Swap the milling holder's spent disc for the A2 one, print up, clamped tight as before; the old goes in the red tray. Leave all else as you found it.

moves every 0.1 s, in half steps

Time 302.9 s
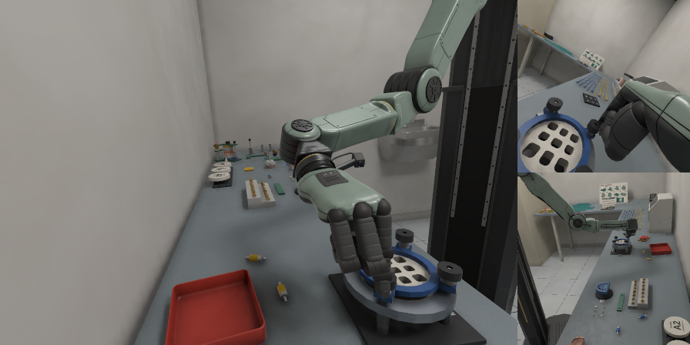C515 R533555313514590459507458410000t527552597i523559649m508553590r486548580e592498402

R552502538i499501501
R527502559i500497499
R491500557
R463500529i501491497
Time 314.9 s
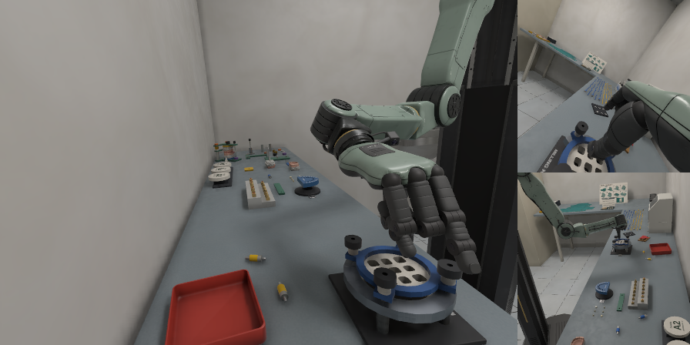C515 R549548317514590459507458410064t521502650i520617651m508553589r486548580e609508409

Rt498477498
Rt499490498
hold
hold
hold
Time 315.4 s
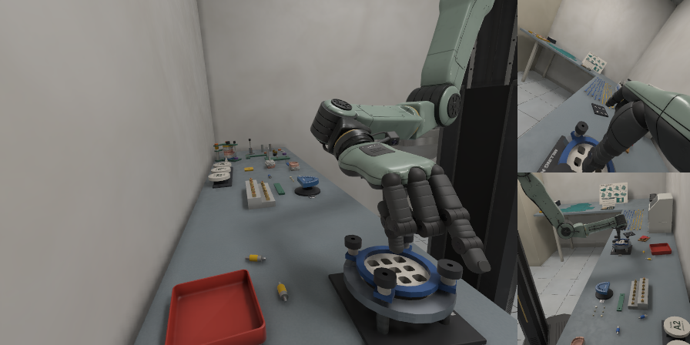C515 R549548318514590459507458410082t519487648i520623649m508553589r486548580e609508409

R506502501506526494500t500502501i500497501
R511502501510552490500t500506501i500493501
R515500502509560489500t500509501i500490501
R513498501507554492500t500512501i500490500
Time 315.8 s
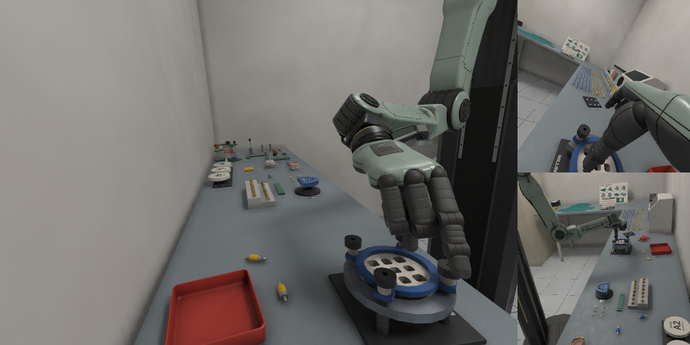C515 R550548318508592461476464410073t519492648i520616650m508553589r486548580e621512414

R509502500507548492500i500490500
R506502501507546492500t500507500i500490500
R507500499506544494500i500490500
R507500499506542494500t500502498i500489500
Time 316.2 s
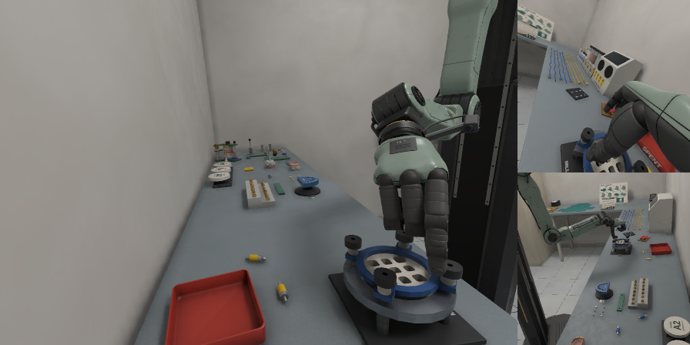C515 R552548318500593464444471423056t520503649i520603650m508553589r486548580e631515418

R507500499508542493500t500505500i500489500
R505500498508542493500t500508500i500489500
R505502498507542492500t500510500i500489500
R505502498507544492500t500510500i500494500
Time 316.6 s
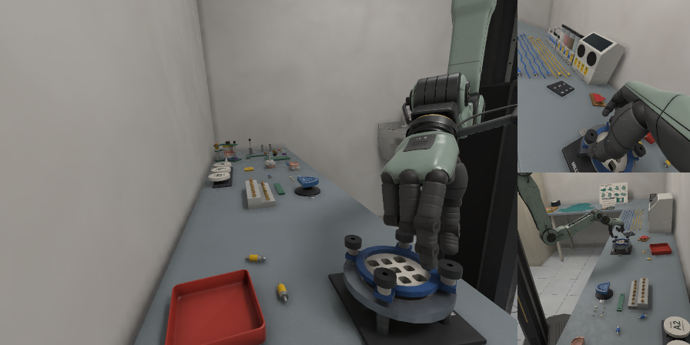C515 R553549318495595470420478444042t519510649i520589650m508553589r486548580e635515418

R505500498507546492500t500511500i500494500
R505500498507548492500t500511500
R505500498509550492500t500511500
R505500498511556488500t500500499i500497499
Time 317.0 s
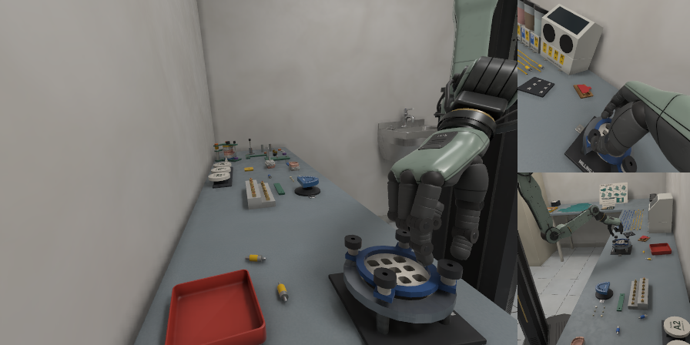C515 R554549318491597478404486476026t519523649i520584650m508553589r486548580e633514413

R504502498512564486500t500503499i500494499m500500498r500500498
R506502497512572486500t500502500i499500500m500500501r501500500
R509502496513580485500t500504500i500502500m500500501
R508502498516582484500t500504500r500500501
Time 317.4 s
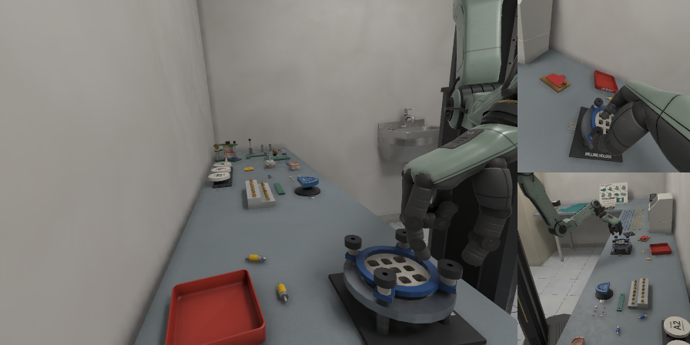C515 R556549318493599490404496529022t519526648i520583650m508552589r487548580e627509395

R508502498516580484500i500496499m500500499r500500499
R509500500512562486500i499500500m500500499r499500500
R504498500508530491500t500502500i500498500
R501504503t501507499i501495499m500500498r500501498
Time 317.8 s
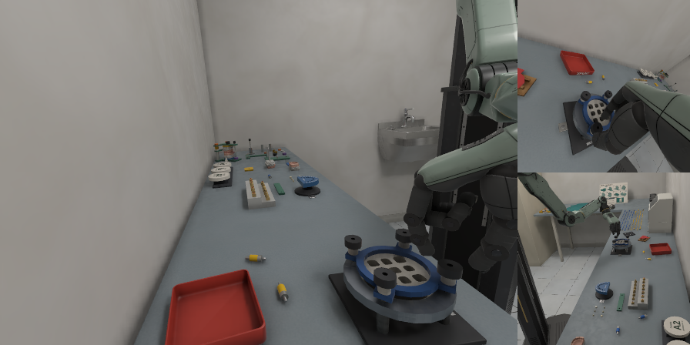C515 R558550318499600500426500567019t520529648i520582650m508552589r486548579e620500379

R501514503t500499500i500501500m500500501r501500500
R502524501t499498501
R500526500500500500500t499497501
R498520499t500502500i500499500r500500501
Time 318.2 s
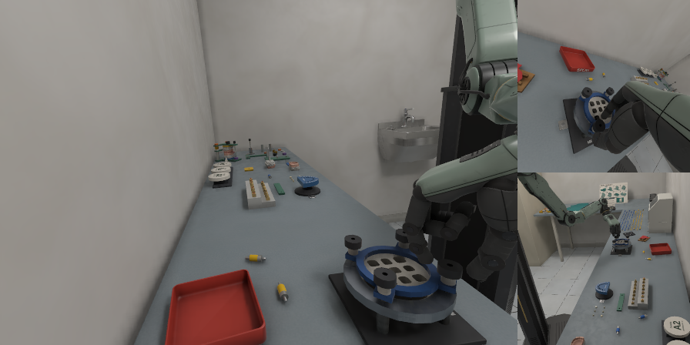C515 R558554319500600500426500567020t519529649i520582650m508552590r487548579e620500379

R500508500t500506500i500497501
Rt500506500
Rt500505500i500496500
Rt500499500i501493500
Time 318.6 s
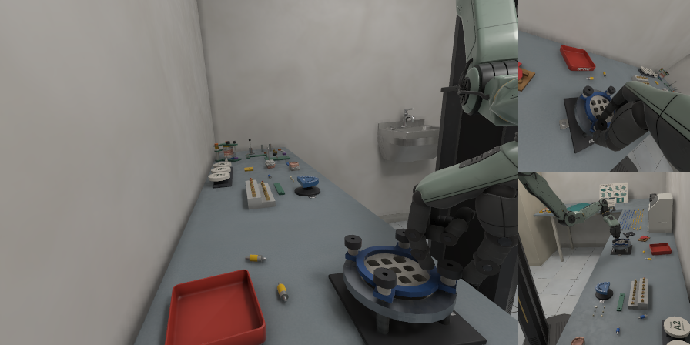C515 R558555319500600500426500567013t520533649i520580650m508552590r487548580e620500379

hold
Ri501494500
Rt500505499i500496499m500500499r500500499
Rt501510498i501493497m500500496r500500497
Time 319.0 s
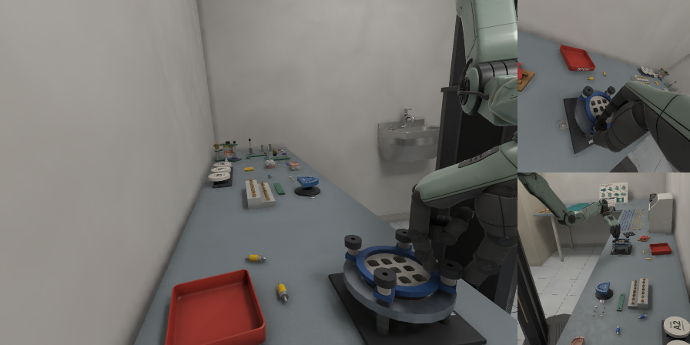C515 R558555319500600500426500567013t520532649i521575651m508552590r487548580e620500379

Rt501511498i501493497r500500496
R500500500500486500500t500511498i501491497m500500496
R498500499500456500500m500500496r500500496
R498500499500430500500m500500496
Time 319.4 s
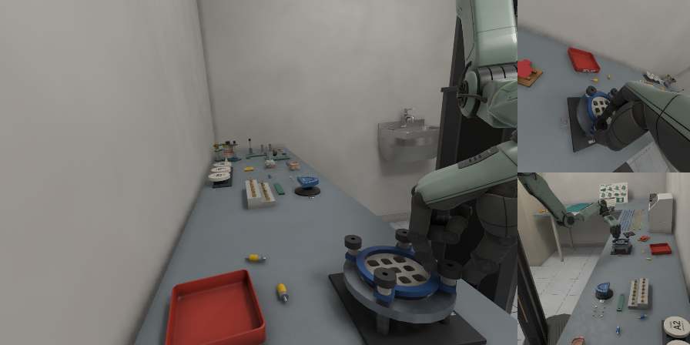C515 R558555319500600500417500555010t519535649i521575650m508553584r487548575e622503383

R500500500500422500500t502510498i502489498m500500496r500500497
R500500500498420499500t502512497i502488497m500500496r500500497
R500500500497424501500m500500496r500501497
R500500500497430501500i502487496m500500497r500501497
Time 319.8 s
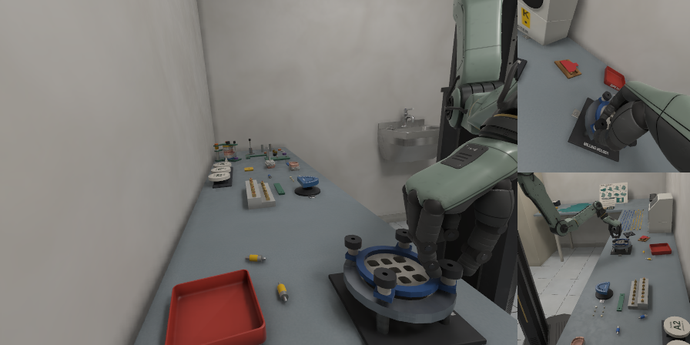C515 R557555319500600501400500498010t519535649i521575650m508553579r487549571e628510398

R500500500500432500500m500501497r499501497
R500500500500434500500i501488496r499501498
R500500500497438501500
R500500500498442499500m500500499r500502499
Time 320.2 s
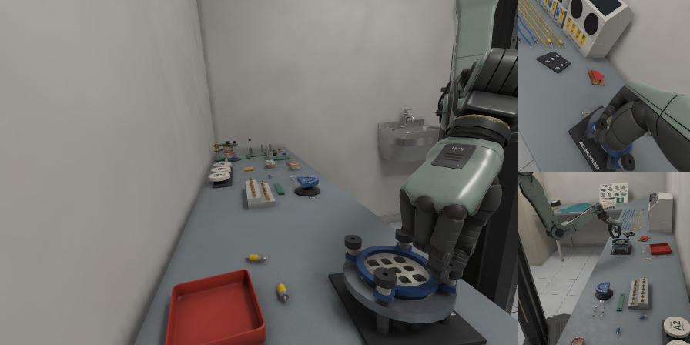C515 R557555318500600501413500450010t519535649i521575650m508554576r486550568e629513407

R500500500498442499500
R500500500498442499500
R500500500500442500500
R500500500500442500500
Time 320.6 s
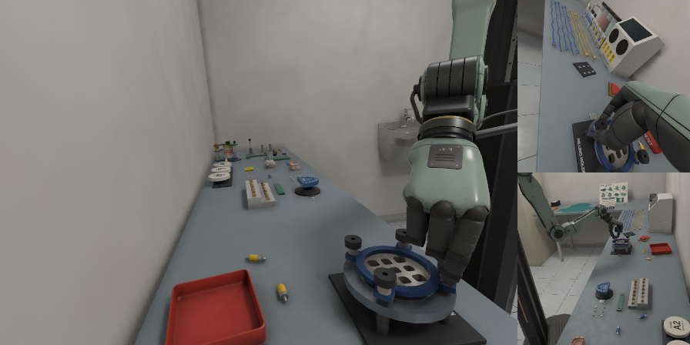C515 R557555318500600500444500417010t519535649i521575650m508554576r486552568e627513409

R500500500500440500500
R500500500501438498500
R500500500501436498500
R500498500498448499500
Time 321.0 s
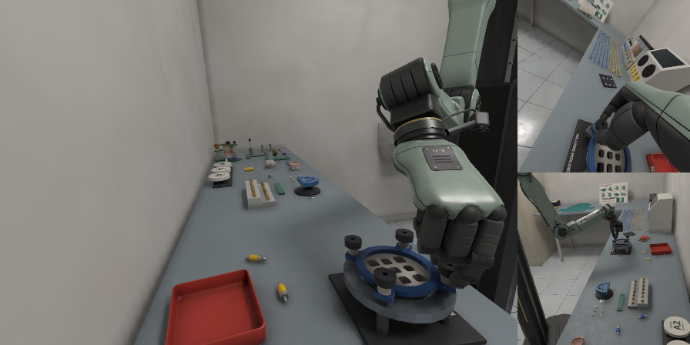C515 R557555318500600501488501401010t519535649i521575650m508554576r486552568e619510406

R500494500498476499500
hold
R502496501t502510498i501490498
Rt502506499i501493499
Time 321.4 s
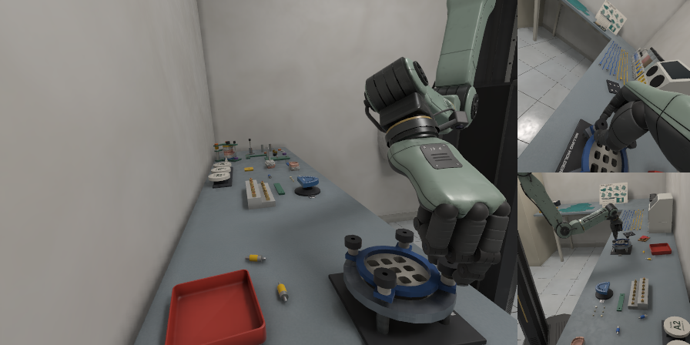C515 R557554318500600500499500400010t518535649i521575650m508554576r486552568e617509405

Rt502505499i501494499m500500501r500500501
Rm500500503r500499502
R500494500
R500480500r500499502
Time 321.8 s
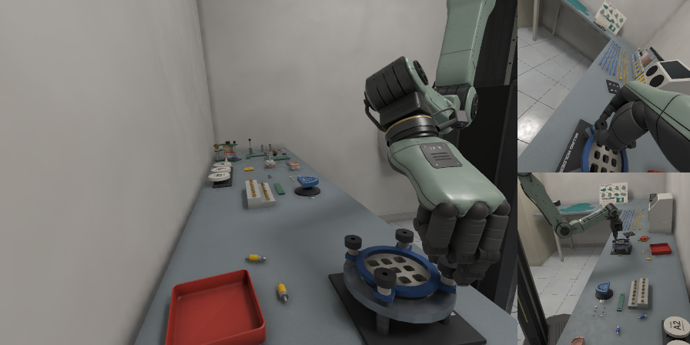C515 R557553318500600500499500400011t519535649i521576651m508554578r486551569e617509405

R496472519500504500500
R490476554500510500500
R485486583500520500500i501493498m500499501
R480492601501528498500t501507498i501492497
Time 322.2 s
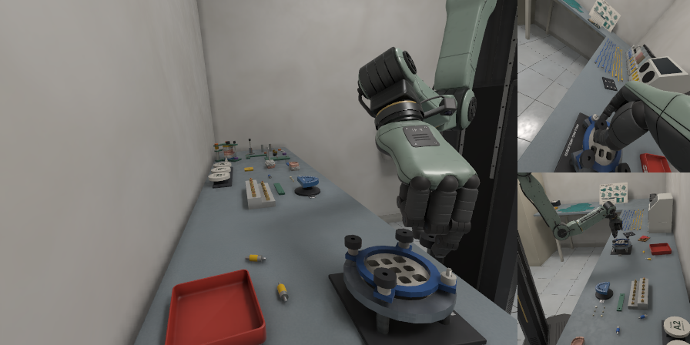C515 R555548329500600499490499400011t519535649i521576651m508553579r486550570e620511410

R478498607503534499500t501509498i501491497m500500499r500501499
R477500609502538501500t501510497i501490497m500501498r500501498
R478512607502538501500t502512497m500501497
R480532601503540499500t502513497i502489497r500500498
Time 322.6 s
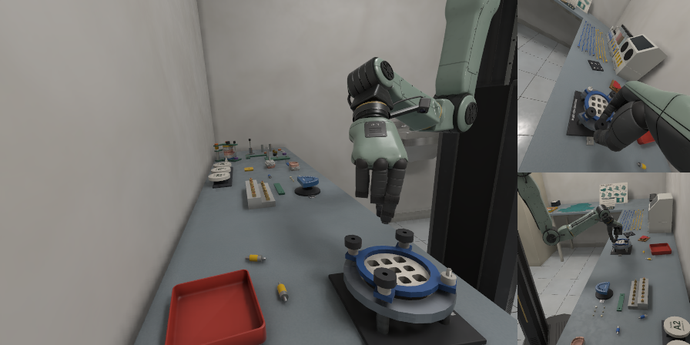C515 R551549353500600499464499407010t519535648i521575650m508554577r486551569e631515421

R482558584503538499500
R489584560502536501500
R493594537502530501500
R497586517502520501500
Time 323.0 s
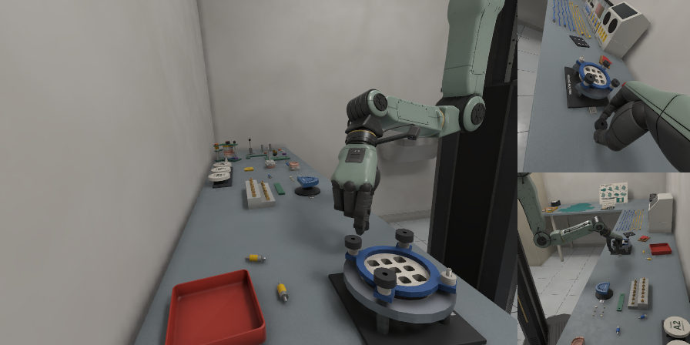C515 R548565367501600500440500420010t519535648i521575650m508554576r486551568e641516427

R499568506501512503500
R499548502501506503500
R500528500
R502514501t502511498i501492498r500501500
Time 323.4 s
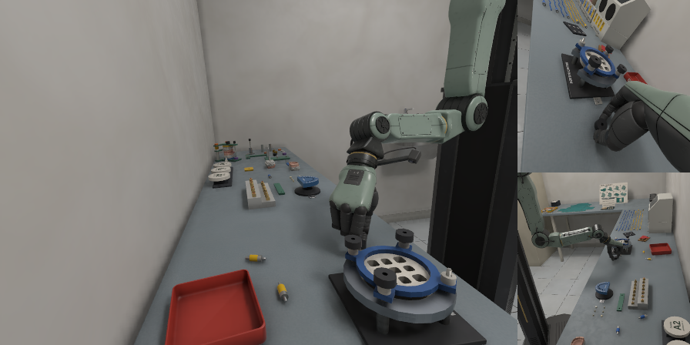C515 R548575367500600500436500423010t519535649i521574650m508554576r486551568e642516427

Rt502512497i501490497
Rt502512497
hold
R502510501
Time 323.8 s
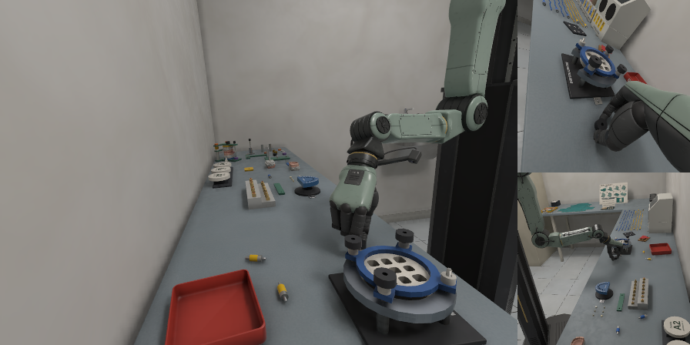C515 R548575367500600500436500423010t519535649i521574650m508554576r486552568e642516427

R502502501
R502498501t501506499i500495499
Rt500499500i500499500
Ri501500500
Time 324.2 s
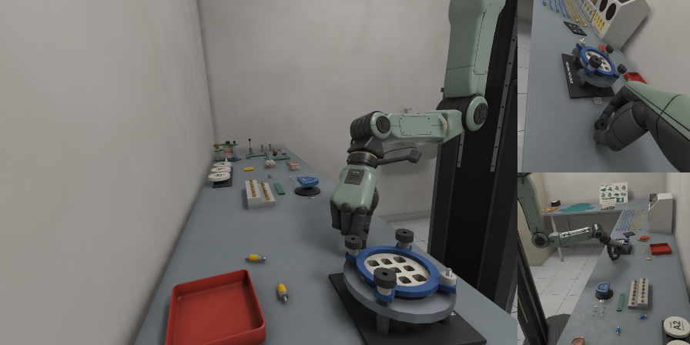C515 R548575368500600500436500423011t519534649i521575650m508554576r486552568e643516428

Rt500499500i500500499
Ri500501500
Rt500499500
Rt500495500i499505500m500500501r500500501
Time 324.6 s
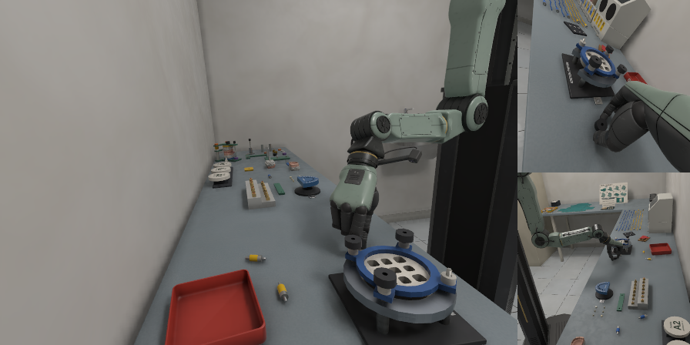C515 R548574368500600500436500423014t519533649i521577650m508554576r486552568e643516428

Rt501494500i499507500m500501504r500498505
Rt501496500m500500506r500499506
Rm500498509r500499506
Rm499498508r500499506
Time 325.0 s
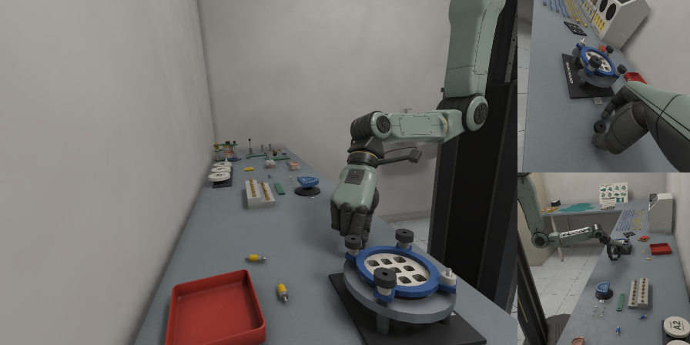C515 R548574368500600500436500423022t520527649i520584650m508553582r486551573e643516428

Rr500498505
Rt500501500r500498504
R500498500m500501502
R500496500
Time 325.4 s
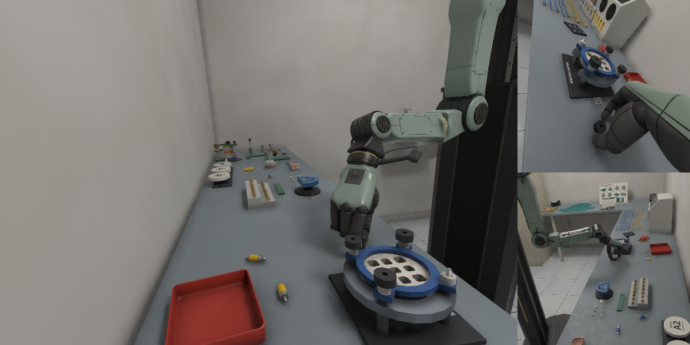C515 R548574368500600500436500423021t520528649i520584650m508552588r486548579e643516428

Rm500500502r500500501
hold
Rm500500501
hold
R500494500
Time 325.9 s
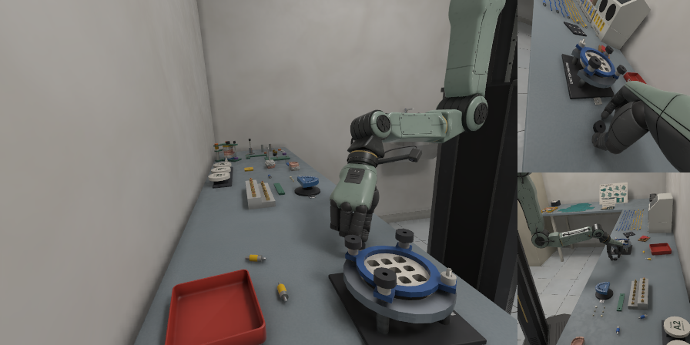C515 R548574368500600500436500423021t520528649i520584650m508552590r486548580e643516428

R500480500
R499458497
R501436494
R504420481
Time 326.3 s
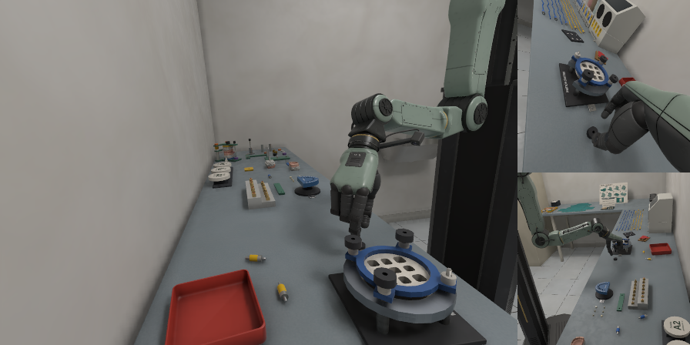C515 R548563366500600500436500423021t520528649i520584650m508552590r486548580e642516427

R506414464
R510426441t500504500i500496500
R517452418t500505500i500495500
R518476402t500505500i501494500
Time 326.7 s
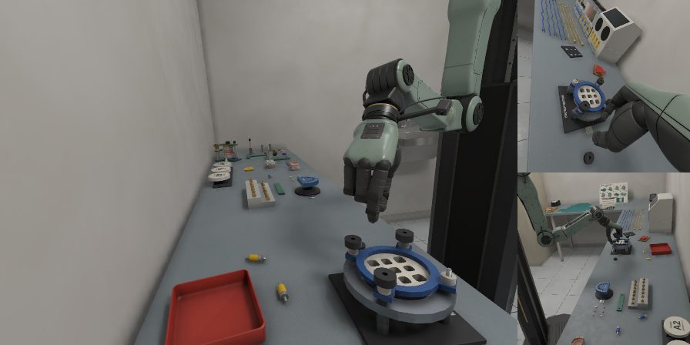C515 R551549352500600500436500423015t520532649i520581650m508552590r486548580e637515424

R519490398t500503499i500496499r500500499
R520498396t500507498i501493498m500500497r500500497
R521502397t500499500i500499500m500501500r501500500
R520506403t500502500i500497500m500500499r501500500
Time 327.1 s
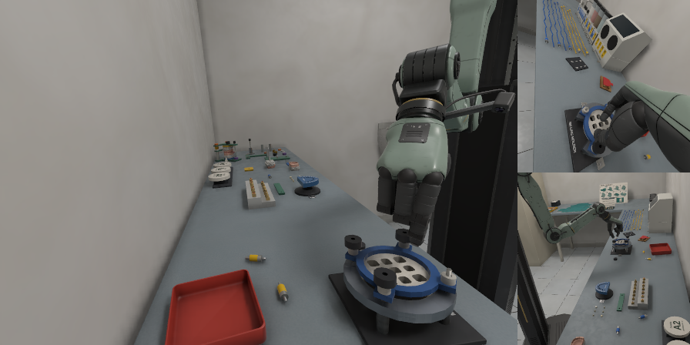C515 R555549329500600501436501423010t520536648i521576649m508553588r487548579e630514415

R516514415t500504499i500495499m500500497r500501498
R512522442t500508498i501491498r499500496
R504530477t499498501i499504501m500500502r499500502
R499530497m500500503
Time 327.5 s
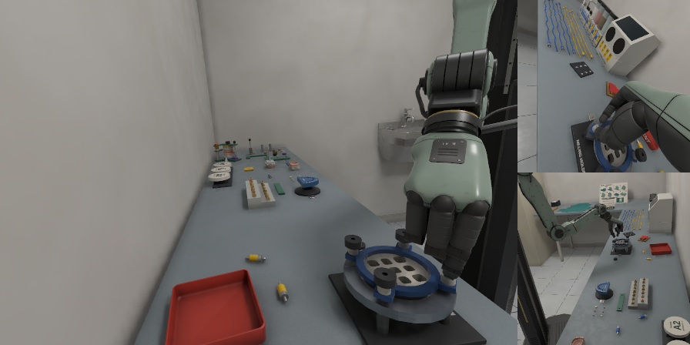C515 R557554318500600501436501423005t519539648i521573649m508552587r486548578e627513409

R500528504
R501520503m500500501
Ri500501500
hold
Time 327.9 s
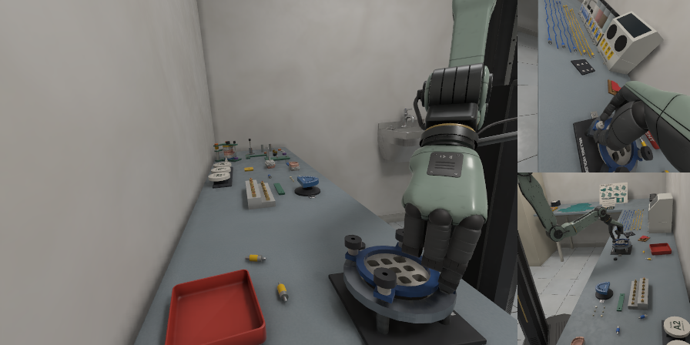C515 R557557318500600500436500423011t519535649i521578650m508552589r486549580e628513410

hold
Rt500504500i500496500
R500500500t500506500i500495500
Ri501495500
Rt501505500i501495500
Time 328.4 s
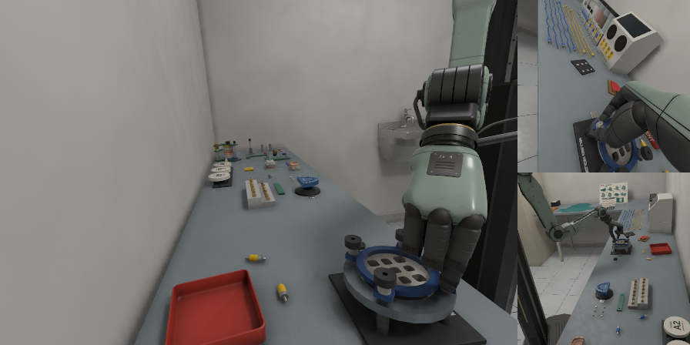C515 R557557318500600500436500423004t519540649i521574650m508552589r486549580e628513410

Rt501505500i501495500
Rt501502499i500497499r500500499
Rt501506498i501494498m500500498r500500497
Rt501510496i501491496m500500496r500500496
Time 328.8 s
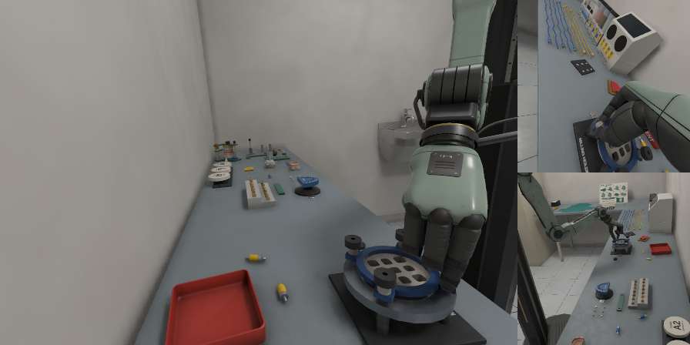C515 R557557318500600500436500423002t520540649i521572650m508552589r486549579e628513410

Ri501491497
Rt500510497i501490497m500500496r500500497
Rm500500496r500500497
Rm500500496r500500497
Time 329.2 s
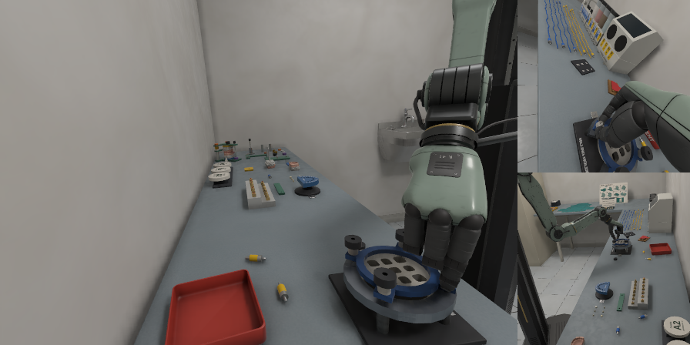C515 R557557318500600500436500423001t519542648i521571650m508553584r486549575e628513410

Rm500500496r500501497
R500492500m500500496r500501497
R500480500
R498468499m500500497r500501497
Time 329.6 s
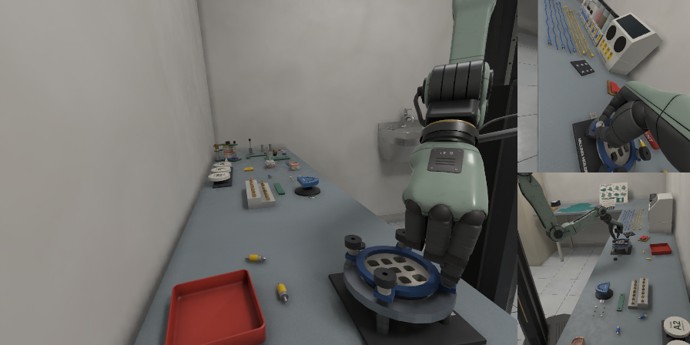C515 R557555318500600500436500423001t519542648i521571650m508553579r486550571e628513410

R500462500
R495464520m500501497r500501497
R489474556
R484486585
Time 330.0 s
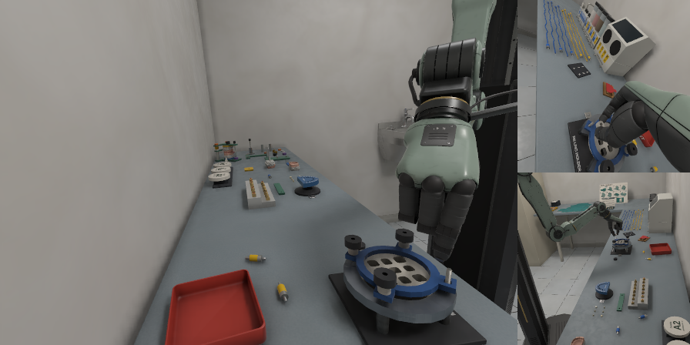C515 R556548324500600500436500423002t519542648i521571650m508554576r486551568e628513411

R481494599
R480498604
R479500606
R479510603
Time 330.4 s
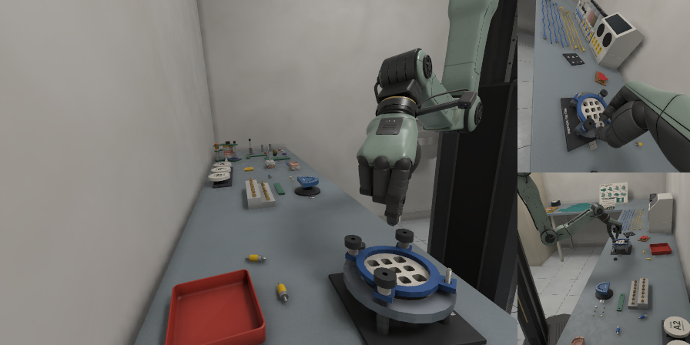C515 R552547347500600499436499423002t519542648i521571650m508554576r486551567e634515421

R481522599
R483546587
R486574566
R491584541
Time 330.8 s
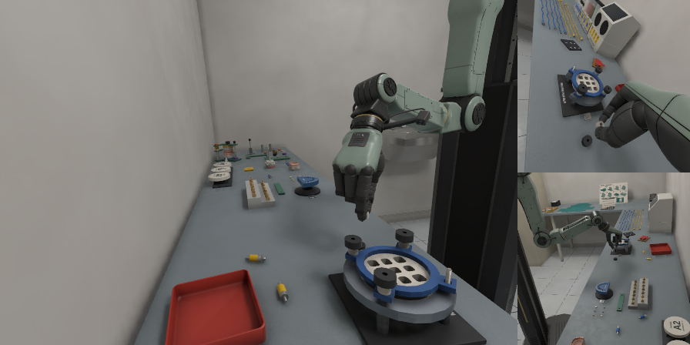C515 R548557366500600499436500423002t519542648i521571650m508554576r486551567e641516427

R496578519
R499562506
R502544501
R502524501t501505499i501495499
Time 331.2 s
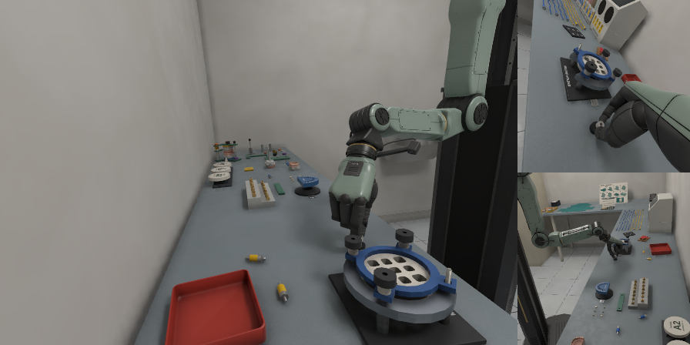C515 R548571368500600500436500423002t519542648i521571650m508554576r486551567e643516427

R500510500t500501500i500499500
Rt500499500i500501500
hold
Rt500499500i500501500
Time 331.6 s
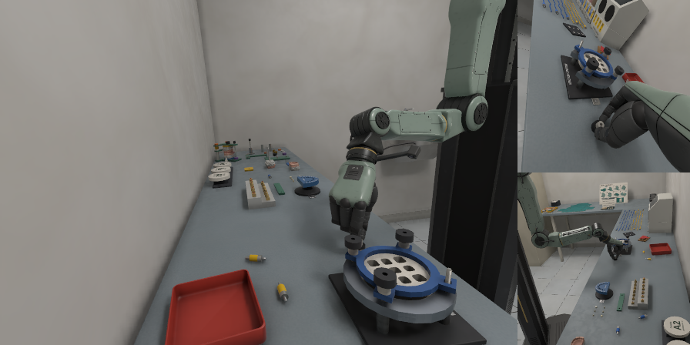C515 R548572368500600500436500423004t519540648i521573650m508554576r486551567e643516428

Rt500499500i500501500
Rt500495500i499505500m500500501r500500501
Rm500500502r500498506
Rm500499509r501497508
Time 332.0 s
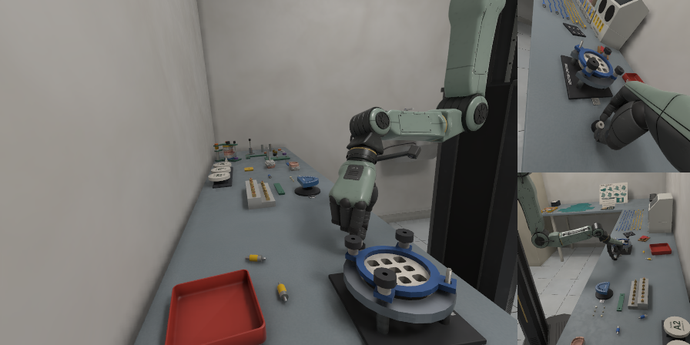C515 R548572368500600500436500423010t519536648i521577650m508554576r486550569e643516428

Rm500499506r500498508
Rm500499509r500500506
Rm499500506r500500504
Rm499500506
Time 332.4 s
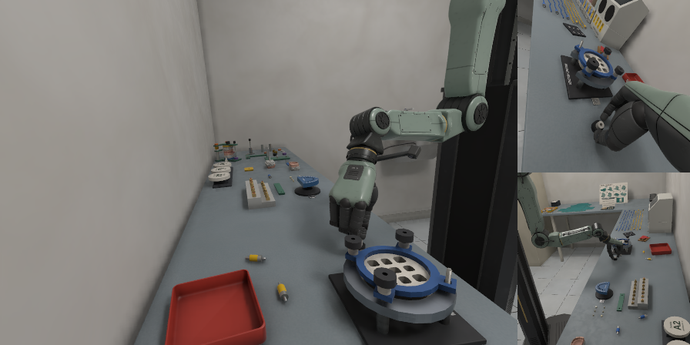C515 R548572368500600500436500423011t519535648i520578650m508552586r486548578e643516428

hold
Rr500500501
R500492500t501496500i500503499
R500480500t500494500i499505499
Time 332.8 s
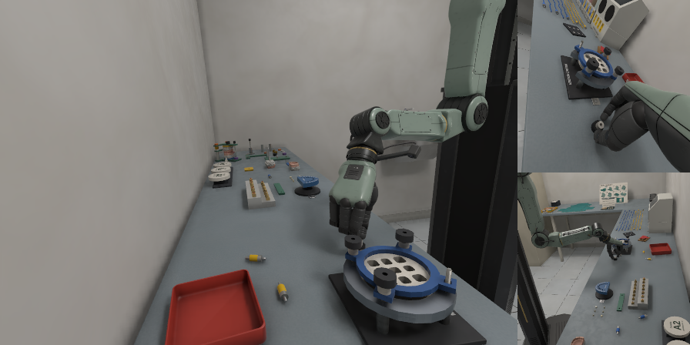C515 R548572368500600500436500423012t519534648i520579650m508552589r487548580e643516428

R501460498500510500500t500495500i499505500
R498438495500530500500
R494432490500544500500
R492440482500548500500
